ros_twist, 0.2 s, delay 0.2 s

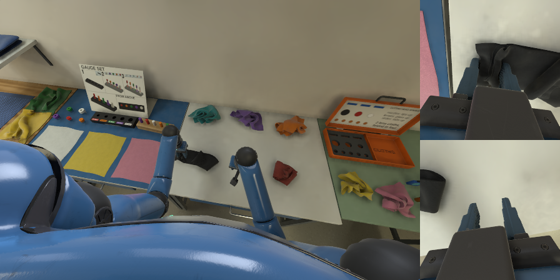R 411 -73 912, 21 0 -98, -9 -100 -2, 39. L 478 246 815, 0 -9 -100, 0 -100 9, 37. Base. Head 10 58. Camera 98 12 1644, 52 9 -85, 17 -98 0

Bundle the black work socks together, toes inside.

right_twist: {linear: {x: 0.000, y: 0.000, z: 0.000}, angular: {x: 0.00, y: 0.00, z: 0.00}}
right_gripper: {position: 0.039}
left_twist: {linear: {x: 0.001, y: -0.018, z: 0.003}, angular: {x: -0.01, y: -0.01, z: 0.00}}
left_gripper: {position: 0.015}
cmd_vel: {linear: {x: 0.000, y: 0.000}, angular: {z: 0.00}}
head: {pan: 0.00, tilt: 0.00}
